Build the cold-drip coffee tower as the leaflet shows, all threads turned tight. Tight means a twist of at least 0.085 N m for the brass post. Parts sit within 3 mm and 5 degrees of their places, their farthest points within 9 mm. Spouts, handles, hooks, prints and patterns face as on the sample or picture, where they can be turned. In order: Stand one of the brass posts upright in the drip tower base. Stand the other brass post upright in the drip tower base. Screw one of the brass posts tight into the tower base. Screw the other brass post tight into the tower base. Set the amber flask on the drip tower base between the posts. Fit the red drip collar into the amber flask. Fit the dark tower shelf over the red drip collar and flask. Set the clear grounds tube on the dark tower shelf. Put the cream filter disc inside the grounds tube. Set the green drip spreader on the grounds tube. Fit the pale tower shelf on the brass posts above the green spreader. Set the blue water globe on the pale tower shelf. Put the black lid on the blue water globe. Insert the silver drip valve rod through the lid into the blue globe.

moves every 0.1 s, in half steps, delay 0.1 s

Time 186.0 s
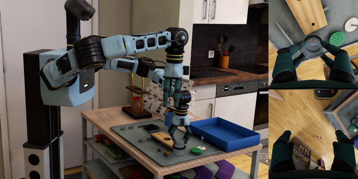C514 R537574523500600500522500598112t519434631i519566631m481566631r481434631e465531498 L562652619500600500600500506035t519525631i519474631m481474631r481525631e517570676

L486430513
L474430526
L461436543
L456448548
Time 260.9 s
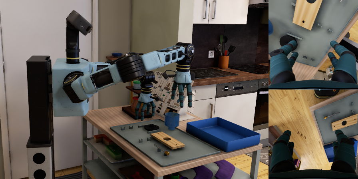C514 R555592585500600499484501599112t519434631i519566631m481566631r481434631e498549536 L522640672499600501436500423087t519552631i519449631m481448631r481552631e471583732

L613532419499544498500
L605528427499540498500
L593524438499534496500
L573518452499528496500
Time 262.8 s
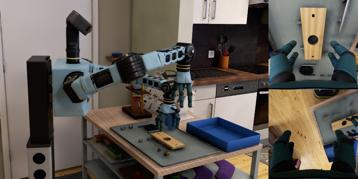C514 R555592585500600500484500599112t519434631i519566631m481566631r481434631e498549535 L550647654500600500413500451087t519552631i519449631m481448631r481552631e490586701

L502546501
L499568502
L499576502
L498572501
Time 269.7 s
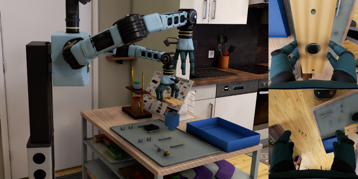C514 R555557585500600500484500599112t519434631i519566631m481566631r481434631e497513535 L550612673500600500413500451074t519545631i519455631m481455631r481545631e485550714

L464488519500476500500
L441482536500456500500
L418478548500442500500
L398474561500428500500
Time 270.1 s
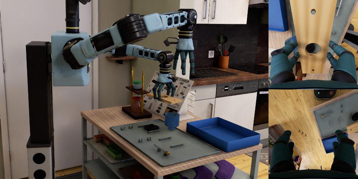C514 R555557585500600500484500599112t519434631i519566631m481566631r481434631e497513535 L544611677501600500421501439074t519545631i519455631m481455631r481545631e482550719

L386472569499418502500
L383470574499412502500
L383470578499410502500
L390468586499410502500
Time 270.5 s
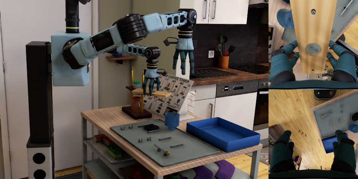C514 R555557586500600500484500599112t519434631i519566631m481566631r481434631e497513535 L526606688501600500457501410074t519545631i519455631m481455631r481545631e469548735

L394468593499408504500
L404466602499408504500
L412466609499408504500
L422466613499410502500
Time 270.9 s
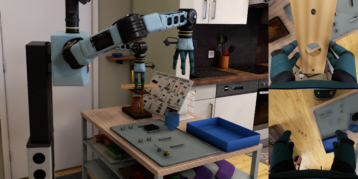C514 R555557586500600500484500599112t519434631i519566631m481566631r481434631e498513535 L510601703501600500508500400074t519545631i519455631m481455631r481545631e449546747

L429466617499410502500
L432466620501410502500
L435466623501410502500
L443466627501410502500
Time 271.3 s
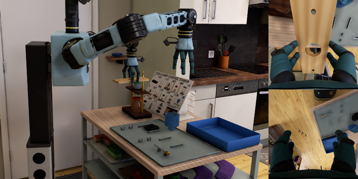C514 R555557586500600500484500599112t519434631i519566631m481566631r481434631e498513535 L498596723501600499556499417074t519545631i519455631m481455631r481545631e429543751

L452466630501408502500
L464466633501408502500
L476466634499408502500
L488468636502410501500
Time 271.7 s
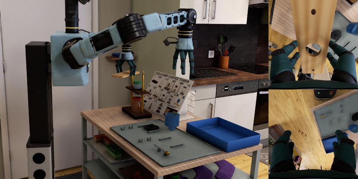C514 R555557586500600500484500599112t519434631i519566631m481566631r481434631e498513536 L491590744500600499590500456074t519545631i519455631m481455631r481545631e415540751

L496468636502410501500
L500470629502416501500
L502472621502422501500
L501476604502432501500
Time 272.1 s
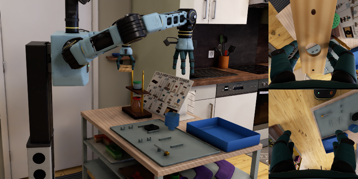C514 R555557586500600499484501599112t519434631i519566631m481566631r481434631e498513536 L490585767500600499600500504074t519545631i519455631m481455631r481545631e415540751

L502480585502444501500
L501484565502456501500
L501488548502468501500
L501492527502480501500
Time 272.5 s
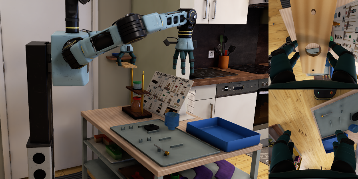C514 R555557586500600499484501599112t519434631i519566631m481566631r481434631e498513535 L491583781500600499594501535074t519545631i519455631m481455631r481545631e421540751

hold
hold
hold
L497498497502500499500
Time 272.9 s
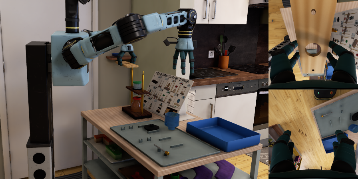C514 R555557586500600499484501599112t519434631i519566631m481566631r481434631e498513535 L491582784500600499591501541074t519545631i519455631m481455631r481545631e423541751

hold
L509498496
L531498494
L557500489
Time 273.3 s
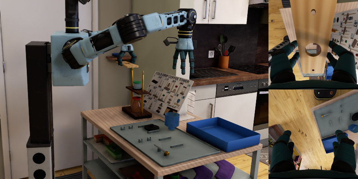C514 R555557586500600499484501599112t519434631i519566631m481566631r481434631e498513535 L492582784500600500591500541074t519545631i519455631m481455631r481545631e423541751

Re501500502 L576500486e576498494
L581502485
L574500487502500499500
L555504488
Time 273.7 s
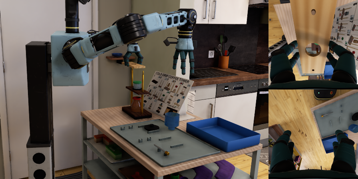C514 R555557586500600499484501599112t519434631i519566631m481566631r481434631e498513536 L504583782500600499591500541074t519545631i519455631m481455631r481545631e433541751

L531510492
L514514495
L503518497
L499520498
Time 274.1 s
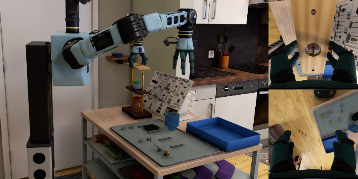C514 R555557586500600499484501599112t519434631i519566631m481566631r481434631e498513535 L510585781500600500591500541074t519545631i519455631m481455631r481545631e440541750

L497528497
L499534498
L497538497
L497532497
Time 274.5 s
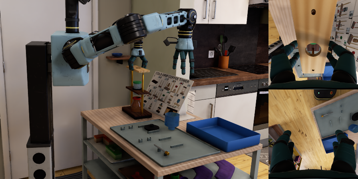C514 R555557586500600499484501599112t519434631i519566631m481566631r481434631e498513535 L510590781500600500591499541074t519545631i519455631m481455631r481545631e440542750

L497520497
hold
hold
hold
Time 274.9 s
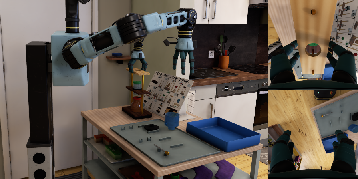C514 R555557586500600499484501599112t519434631i519566631m481566631r481434631e498513535 L510594781501600500591499541074t519545631i519455631m481455631r481545631e439543750

hold
Lt500490500i500517500m500516500r500484500
Lt500497500i500506500m500506500r500495500
Lt500501500i500499500m500499500r500501500
Lt500503500i500497500m500497500r500503500
Lt500505500i500495500m500495500r500505500
Lt500506500i500494500m500494500r500506500
Lt500504500i500496500m500496500r500504500
